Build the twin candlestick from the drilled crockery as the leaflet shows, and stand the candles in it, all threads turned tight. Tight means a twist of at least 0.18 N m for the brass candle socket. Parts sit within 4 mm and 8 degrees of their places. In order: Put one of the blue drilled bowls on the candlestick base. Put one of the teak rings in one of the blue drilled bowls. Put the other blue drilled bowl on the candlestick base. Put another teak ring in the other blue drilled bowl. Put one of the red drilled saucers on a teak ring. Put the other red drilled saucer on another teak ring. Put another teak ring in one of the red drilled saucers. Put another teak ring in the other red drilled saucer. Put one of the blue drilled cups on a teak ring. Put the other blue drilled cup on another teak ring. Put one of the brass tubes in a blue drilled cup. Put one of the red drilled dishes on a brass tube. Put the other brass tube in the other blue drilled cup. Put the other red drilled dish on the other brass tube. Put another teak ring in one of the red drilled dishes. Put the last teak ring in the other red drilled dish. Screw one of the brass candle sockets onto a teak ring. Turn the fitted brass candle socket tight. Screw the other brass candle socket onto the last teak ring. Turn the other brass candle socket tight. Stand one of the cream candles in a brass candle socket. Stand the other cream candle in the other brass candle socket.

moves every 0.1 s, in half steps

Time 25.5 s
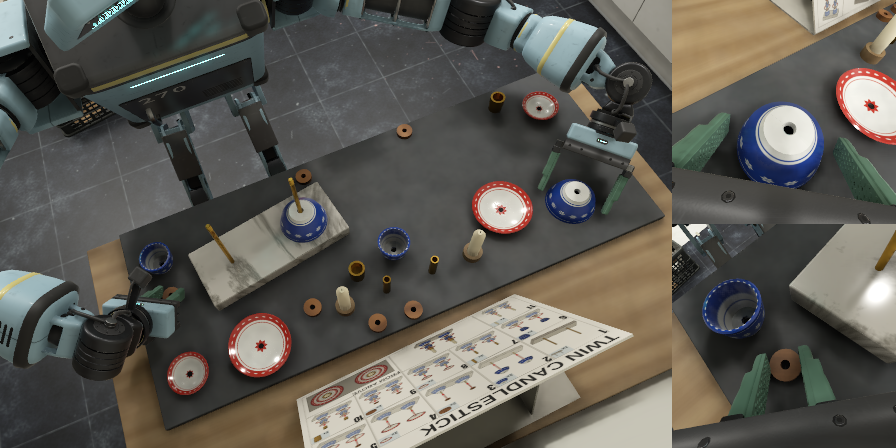C564 R409723329508577564599501487030e337662328 L594722367464564432411500546106e550683449

hold
L500500500500500500460
L500502500500500500460
L500502500500500500460
L500500500500500500460
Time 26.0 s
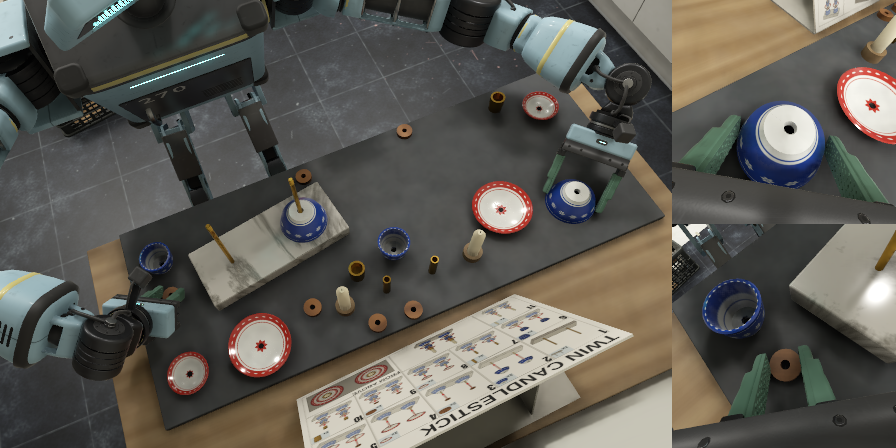C564 R409723329508577564599500487030e337662328 L594722367465564432411500546086e550683449

L500500500500500500490
L500502500500500500490
L500502500500500500490
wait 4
L500488500
L496472500502502499500
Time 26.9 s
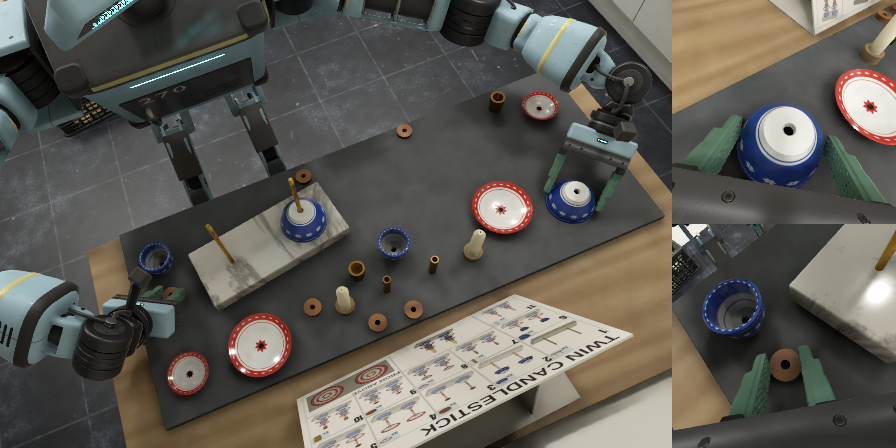C564 R409723329508577564599501487030e337662328 L594722367464564432411500546084e550683449

L470454500500510500490
L436446499500518500490
L406446495500524500490
L386450489500528500490
L375454484498532501500
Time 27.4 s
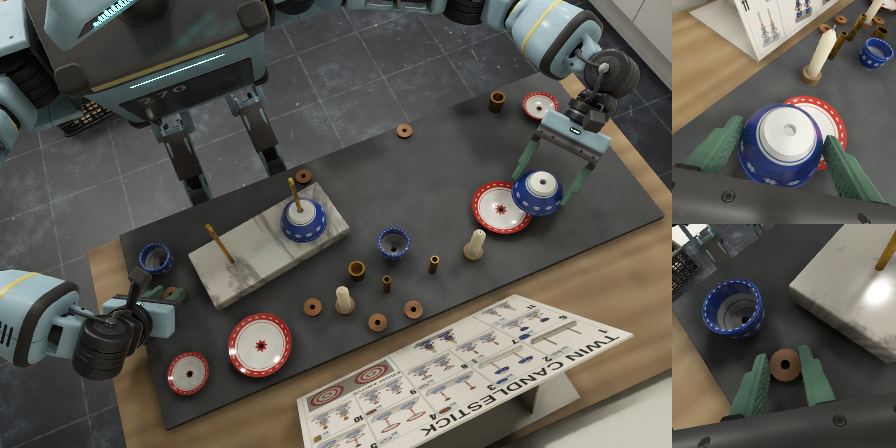C564 R409723329508577564599500487030e337662328 L572708366452565441422500563082e552679459

L376458482499532503500e500490511
L375460478501530502500e502490495
L376460475500530500500
L375460474498532501500
L377460473499532503500
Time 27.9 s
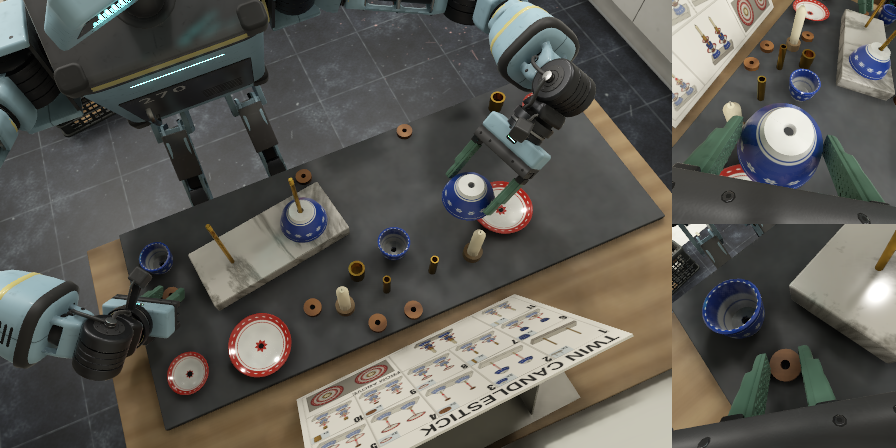C564 R409723329508577564599500487030e337662328 L539697360437565457443500582082e552678457

L377462473501530502500
L381464471500530500500
L380464469498530501500
L379464468500530500500e485500421
L380464469500530500500e480496415
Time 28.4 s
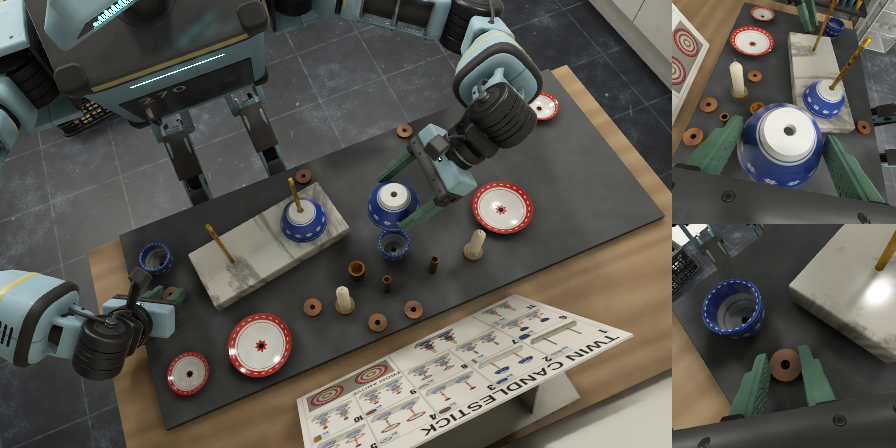C564 R409723329508577564599501487030e337662328 L506688352428565476468500595082e549680439

L382464469500530500500e473494407
L382466469500530500500
L382466469501530502500
L382466469501530502500
L382466469498528501500
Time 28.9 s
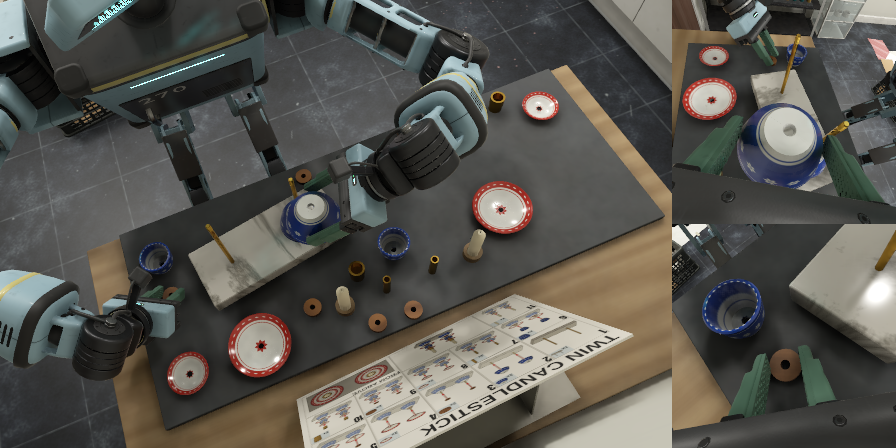C564 R409723329508577564599501487030e337662328 L474679343424565498496499600082e539678413

L392470473498526501500
L404476479500524500500
L426484486500518500500
L449490494500512500500
L475496498
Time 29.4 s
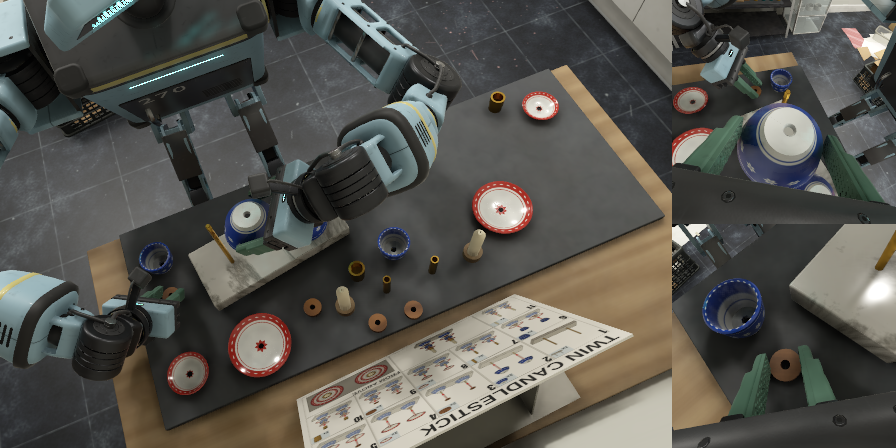C564 R409723329508577564599500487030e337662328 L455674339425565510513499599082e525674396

L491500500498502501500
L500500500
hold
hold
hold
L479498502
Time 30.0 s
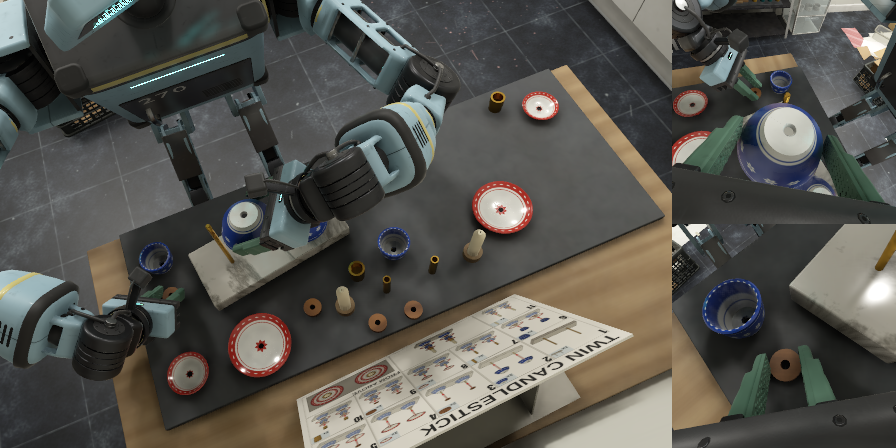C564 R409723329508577564599500487030e337662328 L454674339424565510514500599082e524674395

L457498506
L436496508e482492484
L431496508
L441496506
L459502505
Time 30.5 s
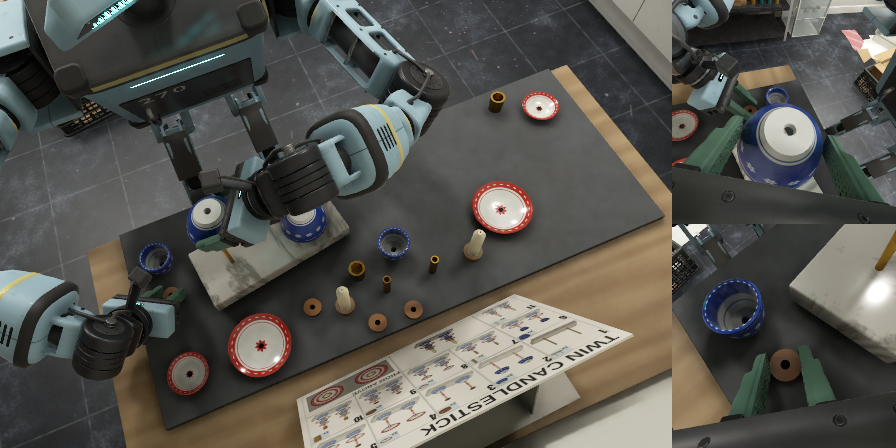C564 R409723329508577564599500487030e337662328 L439673341425565511514500599082e520673391

L479520502
L496542500
L505548496
L506542498
L502522499
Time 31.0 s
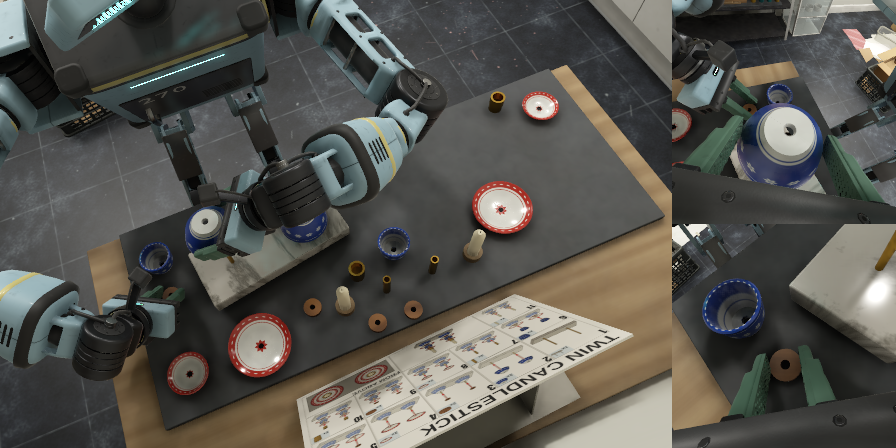C564 R409723329508577564599501487030e337662328 L437682341424565510514500599082e519678392

hold
hold
L498498501
L497500503
L497502503
L500508500
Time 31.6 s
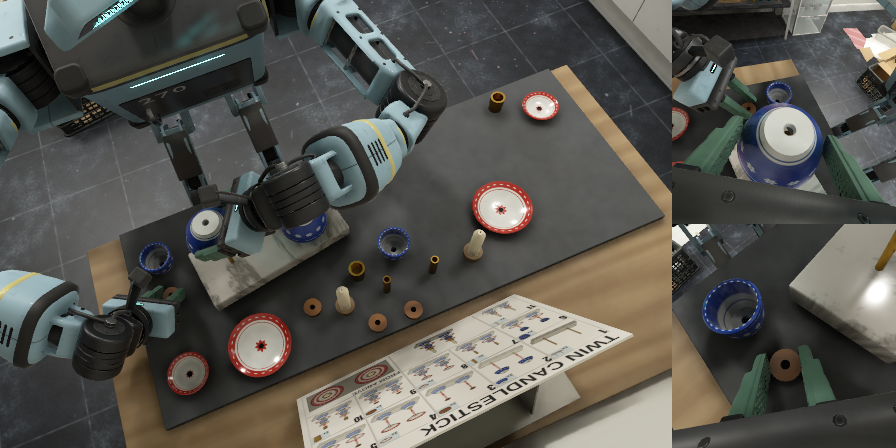C564 R409723329508577564599500487030e337662328 L436684341424565510514500599082e520679392

L500512500
L500514500
hold
hold
hold
